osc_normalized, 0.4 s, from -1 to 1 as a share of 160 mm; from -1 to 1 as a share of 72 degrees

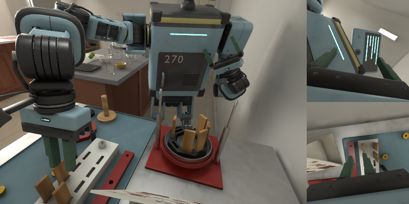R 632 -377 1066, 21 -6 -97, -27 -96 0, 26. L 193 113 1234, -18 -58 79, 57 59 56, 110. Base. Camera 850 -213 1337, -86 7 -50, 7 100 3

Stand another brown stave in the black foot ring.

[0.041, -0.128, -0.247, -0.009, -0.033, -0.079, 0.53, 0.000, 0.000, 0.000, 0.000, 0.000, 0.000, -1.00, 0.000, 0.000, 0.000]
